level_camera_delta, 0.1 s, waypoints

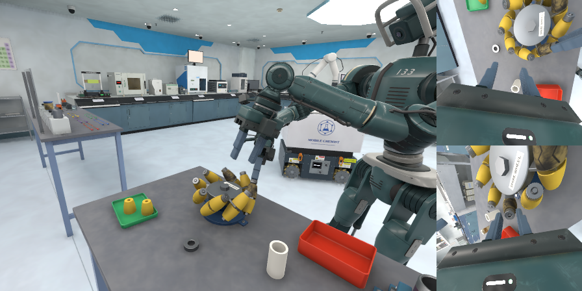R 127 302 608, -28 70 -65, 10 70 71, 29. L 72 189 502, -35 94 -3, 87 33 37, 48. Base. Camera 424, 1 31 95, 100 -3 0

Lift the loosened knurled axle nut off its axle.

R500501499485539464500 L500500500 B500500500
